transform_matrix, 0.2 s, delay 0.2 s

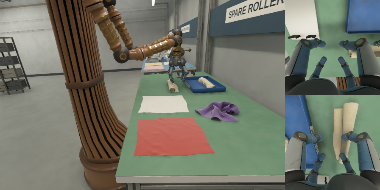R 615 15 886, 3 0 -100, -68 73 -2, 86, tips 0 -53 178, 53 0 179, 0 53 179, -53 0 179. L 647 247 938, 0 -1 -100, 70 -72 0, 70, tips 0 45 179, 44 0 179, 0 -45 179, -44 0 179. Base. Camera 433 -1133 1186, -9 93 -34, 100 7 -7
right matrix: -0.730 -0.683 0.035 0.615 -0.683 0.730 0.001 0.015 -0.026 -0.023 -0.999 0.886; gripper: 0.086; thumb: 0.000 -0.053 0.178; index: 0.053 0.000 0.179; middle: 0.000 0.053 0.179; ring: -0.053 0.000 0.179
left matrix: 0.716 0.698 0.000 0.647 0.698 -0.716 -0.005 0.247 -0.004 0.004 -1.000 0.938; gripper: 0.070; thumb: 0.000 0.045 0.179; index: 0.044 0.000 0.179; middle: 0.000 -0.045 0.179; ring: -0.044 0.000 0.179
base: 0.000 0.000 0.000

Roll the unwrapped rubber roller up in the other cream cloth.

right matrix: -0.730 -0.684 0.004 0.603 -0.684 0.730 0.007 0.015 -0.007 0.002 -1.000 0.883; middle: 0.000 0.052 0.179
left matrix: 0.716 0.698 0.000 0.647 0.698 -0.716 -0.005 0.247 -0.003 0.004 -1.000 0.938; middle: 0.000 -0.044 0.179
